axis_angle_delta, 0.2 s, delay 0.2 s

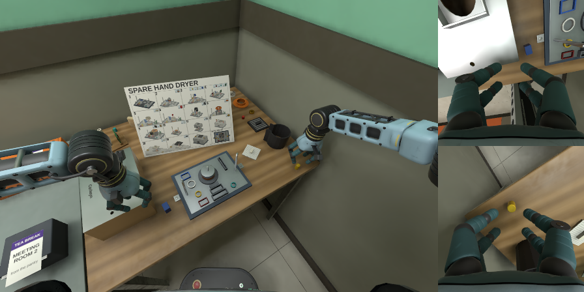R 548 -331 876, 0 0 -100, 1 100 0, 39, tips 19 -28 131, 19 27 131, -19 27 131, -19 -27 131. L 321 240 981, 0 0 -100, 27 -96 0, 29, tips 19 23 131, 19 -22 131, -19 -23 131, -19 23 131. Base. Camera 130 1 1461, 63 0 -77, 1 -100 0

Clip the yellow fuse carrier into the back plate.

right position: 0.0 0.2 -2.7; gripper: 3.8; index: 0.0 0.0 0.0; middle: 0.0 0.0 0.0; ring: 0.0 0.0 0.0
left position: 0.0 0.0 0.0; rotation: -0.99 0.08 0.12 0.1; gripper: 2.9; thumb: 0.0 0.0 0.0; index: 0.0 0.0 0.0; middle: 0.0 0.0 0.0; ring: 0.0 0.0 0.0
base: 0.0 0.0 0.0
